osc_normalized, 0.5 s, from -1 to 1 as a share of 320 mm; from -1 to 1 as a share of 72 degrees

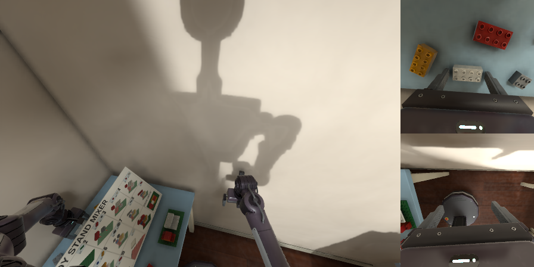R 421 -139 147, 0 0 -100, 0 -100 0, 110. L 274 647 20, 0 0 -100, -99 11 0, 81. Base. Camera 137 12 873, 73 7 -68, 10 -99 0

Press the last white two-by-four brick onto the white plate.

[0.000, 0.000, 0.000, 0.000, 0.000, 0.000, -1.00, 0.000, -0.001, -0.001, 0.006, 0.001, 0.000, 0.09, 0.000, 0.000, 0.000]
